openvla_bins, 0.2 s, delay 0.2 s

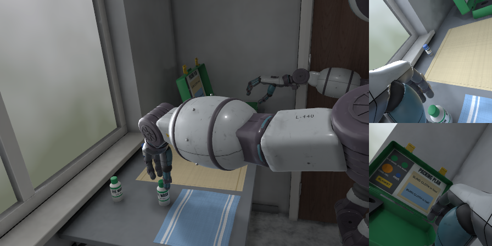R 388 -146 1502, -49 69 53, -78 -62 9, 55, tips 21 20 153, 30 96 155, 6 96 154. L -72 170 853, 9 93 36, 46 28 -84, 54, tips 21 -21 153, 30 -95 155, 6 -95 155. Base. Camera 560, -9 -93 -36

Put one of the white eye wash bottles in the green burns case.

128 128 128 128 128 128 119 128 128 128 128 128 128 128 128 128 129 139 133 128 128 128 90 128 129 128 128 128 128 128 129 128 128 128 128
